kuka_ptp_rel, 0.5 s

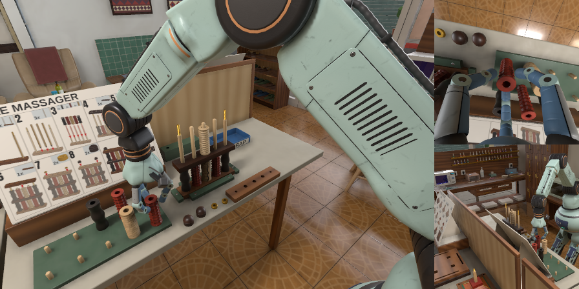R joints -24 34 89 -5 50 -43, 488 218 920, -1 -1 -100, 35 94 -1, 38, tips 0 -28 146, 23 12 146, -25 12 146. Torso joints 268. Base. Camera 31 322 1360, 69 -50 -53, -59 -80 -2

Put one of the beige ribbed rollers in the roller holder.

PTP_REL {A1 -0.31, A2 0.37, A3 -0.52, A4 -0.03, A5 0.18, A6 0.32}
GRIP(39.9)
SET_index({index_x 0.4, index_y 1.0, index_z 0.0})
SET_middle({middle_x 0.2, middle_y 1.0, middle_z 0.0})
